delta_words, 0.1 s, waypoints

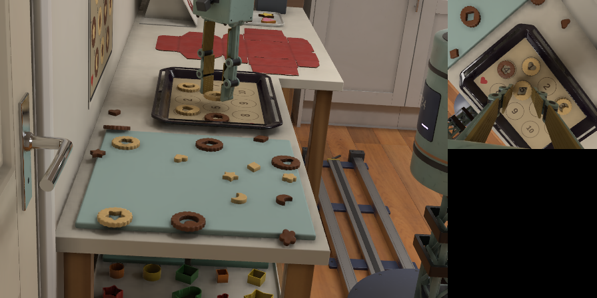R 23 544 1667, 0 100 -1, -70 1 71, 55. Camera 1399, 3 39 92, 100 -7 0

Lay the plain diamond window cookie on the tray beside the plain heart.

R right 1 down 13 away 3 tipaway 1 ccw 1 close 2
